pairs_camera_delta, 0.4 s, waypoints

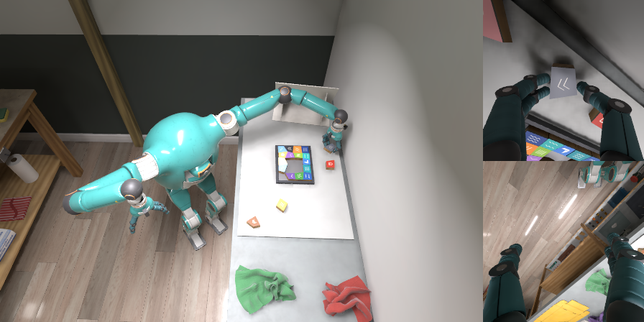R -369 236 1273, 2 60 80, 79 -51 36, 126, tips 0 -75 146, 12 74 147, -12 74 147. L 493 -78 1760, 2 60 80, 51 68 -53, 41, tips 0 29 145, 12 -29 147, -12 -29 147. Base. Camera 1412, -2 -60 -80

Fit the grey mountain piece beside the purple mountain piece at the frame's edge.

R: position x=+0 y=+0 z=-1 rotation rx=-0.2 ry=+0.2 rz=-0.1 thumb thumb_x=+0 thumb_y=+0 thumb_z=+0 | L: position x=+0 y=+1 z=+2 rotation rx=+0.0 ry=+0.0 rz=+0.0 grip=-19 thumb thumb_x=+0 thumb_y=-13 thumb_z=-4 index index_x=+0 index_y=+11 index_z=-2 middle middle_x=+0 middle_y=+10 middle_z=-2 | base forward=+0 left=+0 turn_left=+0.0
